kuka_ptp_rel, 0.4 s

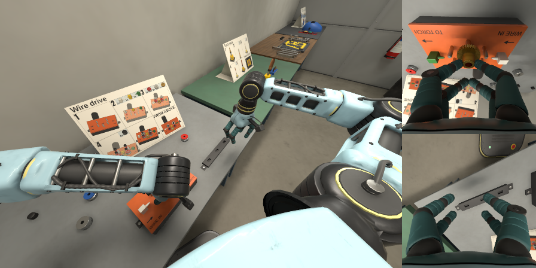R joints 85 88 -83 124 91 -92 -53, 373 -351 150, -1 1 -100, 1 100 1, 49, tips 19 -33 131, 19 32 131, -19 32 131, -19 -32 131. L joints 97 6 -101 122 74 -97 50, 329 -8 128, 39 17 -91, -41 91 0, 17, tips 19 16 131, 19 -17 131, -19 -7 127, -19 7 127. Torso joints 755. Base. Camera 122 -40 573, 58 -32 -75, -48 -88 0

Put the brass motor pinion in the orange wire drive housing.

R: GRIP(49.3)
L: PTP_REL {A1 -0.71, A2 -0.49, A3 -1.08, A4 -0.59, A5 -1.09, A6 0.62, A7 0.21}
L: GRIP(1.3)
